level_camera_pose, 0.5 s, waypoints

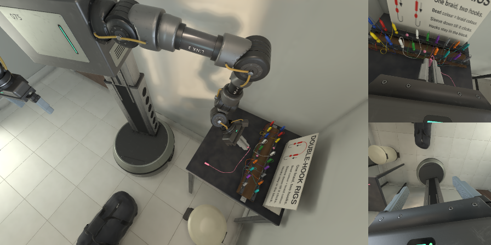R -532 500 355, 0 100 0, -97 0 25, 110. L 268 798 320, 66 63 -41, -52 -1 -85, 8. Base. Camera 1689, -2 87 49, 100 3 0
R367625339500600500403500525110 L567700330566563459448499415008 B500500500

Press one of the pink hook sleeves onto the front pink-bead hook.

L581704326579535450447499415005
